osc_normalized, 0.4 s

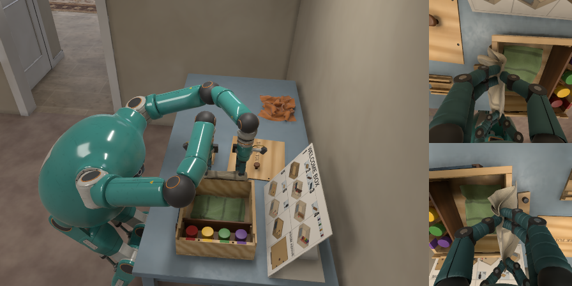R 426 -6 158, 3 -2 -100, -8 100 -2, 0, tips 0 -6 142, 12 8 145, -12 8 145. L 558 9 164, -3 0 -100, 8 -100 0, 0, tips 0 6 142, 12 -8 144, -12 -9 145. Base. Camera 564 -960 1090, -9 77 -63, 99 14 4

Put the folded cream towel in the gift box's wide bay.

[0.016, -0.211, -0.122, 0.000, 0.000, 0.000, 1.00, 0.000, 0.000, 0.000, 0.000, 0.000, 0.000, 0.000, 0.000, 0.000, 0.021, -0.224, -0.123, 0.000, 0.000, 0.000, 1.00, 0.000, 0.000, 0.000, 0.000, 0.000, 0.000, 0.000, 0.000, 0.000, 0.000, 0.000, 0.000]
